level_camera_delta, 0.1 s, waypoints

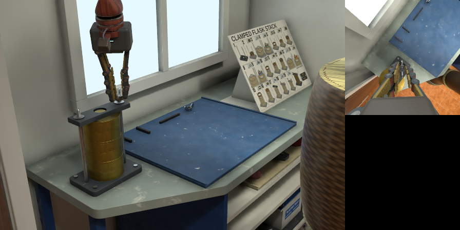R -147 341 990, 0 98 21, 100 0 -3, 18. Base. Camera 568, -1 38 92, 100 3 0

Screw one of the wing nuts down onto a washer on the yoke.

R500502499500511501482 B500500500
